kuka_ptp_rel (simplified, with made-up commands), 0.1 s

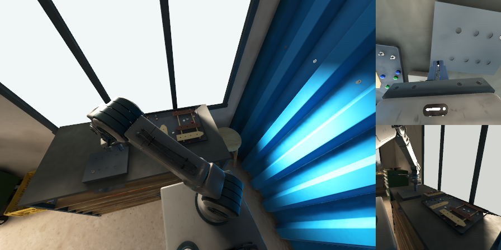R joints -53 51 -8 83 8 46 30, 464 441 84, 0 0 -100, -20 98 0, 5. Torso joints 542. Base. Camera -2 132 769, 62 -15 -77, -24 -97 0

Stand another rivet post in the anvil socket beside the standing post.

PTP_REL {A1 -2.07, A2 1.09, A3 -0.03, A4 -2.27, A5 -0.01, A6 1.18, A7 2.31}
GRIP(0.0)
